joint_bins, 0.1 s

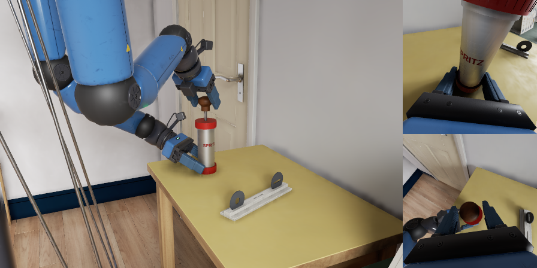R joints -45 1 107 -9 -69 -166, 456 111 206, 55 33 -76, 52 -85 0, 57. L joints 14 -4 64 77 -59 67, 453 115 20, 53 -73 -42, -81 -59 0, 59. Torso joints 830. Camera -35 -749 421, 46 84 -30, 87 -49 -2

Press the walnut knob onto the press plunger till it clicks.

128 128 128 128 128 128 155 128 128 128 128 128 128 117 128
